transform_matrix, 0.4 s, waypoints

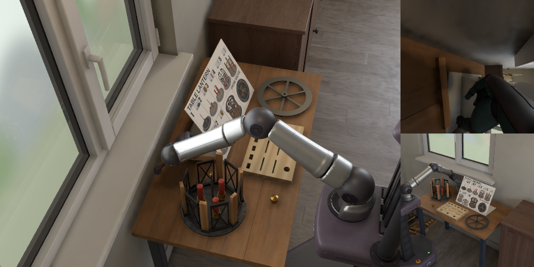R 652 -178 80, -48 -39 -78, 64 -77 0, 22, tips 15 21 124, 15 72 125, 7 44 74, -10 40 66, -21 39 59. Base. Camera 208 955 1631, 22 -60 -77, -96 -28 -5
matrix: 0.602 0.637 -0.482 0.652 0.500 -0.771 -0.394 -0.178 -0.622 -0.003 -0.783 0.080; gripper: 0.022; thumb: 0.015 0.021 0.124; index: 0.015 0.072 0.125; middle: 0.007 0.044 0.074; ring: -0.010 0.040 0.066; little: -0.021 0.039 0.059
base: 0.000 0.000 0.000

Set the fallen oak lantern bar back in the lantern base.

matrix: 0.907 0.343 -0.242 0.672 0.310 -0.936 -0.166 -0.190 -0.284 0.076 -0.956 0.030
